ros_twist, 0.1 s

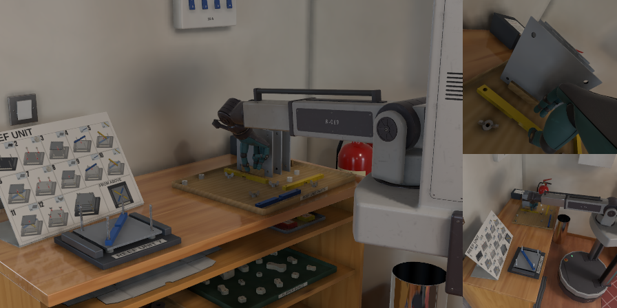R 627 -389 51, 0 1 -100, -32 -95 -1, 28, tips 15 26 122, 24 69 123, 7 69 123, -8 31 78, -19 33 70. Base. Camera -214 1448 627, 43 -86 -25, -90 -45 -1

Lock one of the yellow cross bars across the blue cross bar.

twist: {linear: {x: 0.000, y: 0.000, z: 0.000}, angular: {x: 0.00, y: -0.01, z: -0.09}}
gripper: {position: 0.029}
thumb: {thumb_x: 0.000, thumb_y: 0.000, thumb_z: 0.000}
index: {index_x: 0.000, index_y: 0.000, index_z: 0.000}
middle: {middle_x: 0.000, middle_y: 0.000, middle_z: 0.000}
ring: {ring_x: 0.000, ring_y: 0.000, ring_z: 0.000}
little: {little_x: 0.000, little_y: 0.000, little_z: 0.000}
cmd_vel: {linear: {x: 0.000, y: 0.000}, angular: {z: 0.00}}
